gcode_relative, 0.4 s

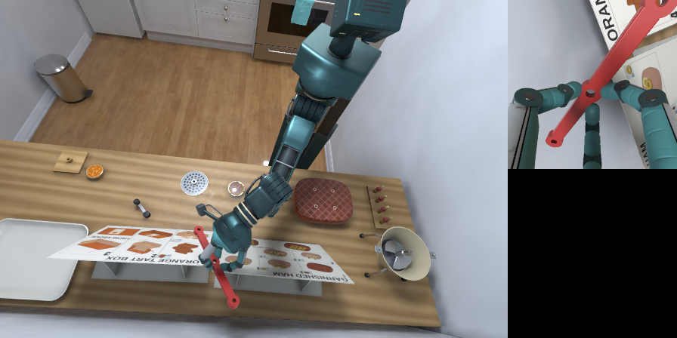R 629 45 353, 57 4 -82, -74 45 -49, 23, tips 0 -23 152, 17 10 150, -15 8 151. Base. Camera 663 97 980, -44 -18 -88, -56 82 11

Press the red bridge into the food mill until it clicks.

G91 G1 X-19.1 Y110.9 Z10.0 A1.5 B-0.5 C10.4 S8.0
